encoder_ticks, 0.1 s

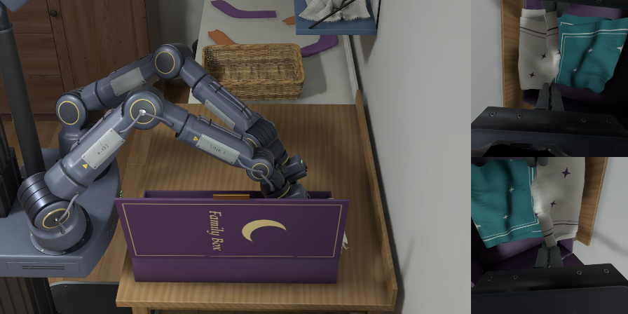R joints -34 62 -48 71 10 30 -84, 699 -166 113, 51 -17 -84, 85 0 52, 2. L joints -18 63 7 61 -42 35 -48, 699 -39 106, 51 -18 -84, -85 0 -52, 3. Torso joints 471. Base. Camera 593 -1491 1382, -4 79 -61, 100 4 -2
1660,2752,1507,2855,2162,2393,1097,2,1839,2765,2124,2740,1574,2451,1497,3,471,0,0,2048

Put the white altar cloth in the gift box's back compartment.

1658,2752,1508,2862,2162,2397,1099,0,1839,2764,2124,2748,1576,2455,1498,3,471,0,0,2048
